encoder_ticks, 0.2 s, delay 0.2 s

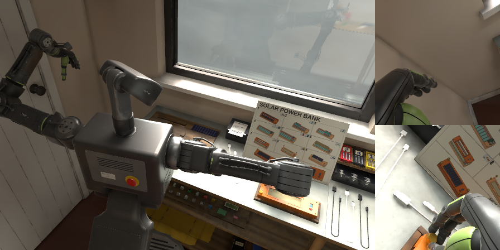R joints 48 113 -91 114 91 -10 -2, 287 -515 48, 2 1 -100, 100 3 2, 4, tips 13 38 124, 23 62 125, 6 53 124, -10 42 56, -22 42 51. L joints 113 83 -71 102 90 -96 18, 401 444 395, 0 0 -100, -100 0 0, 96, tips 15 12 123, 21 -106 124, 4 -106 125, -13 -107 122, -28 -104 102. Torso joints 389. Base. Camera -596 -346 1006, 77 17 -62, 24 -97 3
2599,3334,1018,3346,3088,1939,2022,4,13,38,124,23,62,125,6,53,124,-10,42,56,-22,42,51,3336,2995,1246,3204,3068,955,2254,96,15,12,123,21,-106,124,4,-106,125,-13,-107,122,-28,-104,102,389,0,0,2048

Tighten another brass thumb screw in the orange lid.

2878,3350,840,3415,2606,1759,2556,0,17,47,120,22,58,124,7,52,124,-10,42,56,-22,42,51,3334,2997,1245,3206,3068,958,2254,96,15,12,123,21,-106,124,4,-106,125,-13,-107,122,-28,-104,102,391,0,0,2048
